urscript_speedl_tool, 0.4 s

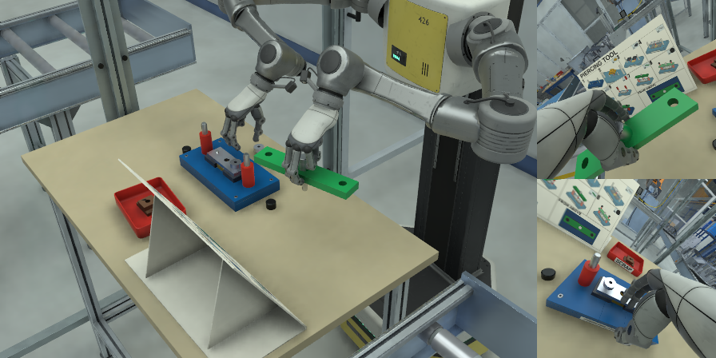R -108 897 1395, -1 100 0, -89 -1 -45, 42, tips 14 21 134, 26 79 135, 7 80 136, -11 43 71. L 34 789 1096, 0 100 0, 63 0 78, 41, tips 14 -21 134, 25 -78 135, 6 -78 135, -11 -47 60. Base. Camera 986, -3 59 81, 100 5 0

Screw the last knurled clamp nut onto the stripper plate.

speedl(in_tool([-0.110, -0.120, 0.067, 0.00, 0.00, -0.36]), a=5) # right
rq_move(151) # right
set_thumb([0.000, 0.000, 0.000]) # right
set_index([0.000, 0.000, 0.000]) # right
set_middle([0.000, 0.000, 0.000]) # right
set_ring([0.000, 0.000, 0.000]) # right
speedl(in_tool([0.000, 0.000, 0.000, 0.00, 0.00, 0.00]), a=5) # left
rq_move(190) # left
set_thumb([-0.003, 0.000, 0.000]) # left
set_index([0.000, 0.000, 0.000]) # left
set_middle([0.000, 0.000, 0.000]) # left
set_ring([0.000, 0.000, 0.000]) # left
set_base([0.000, 0.000, 0.000])
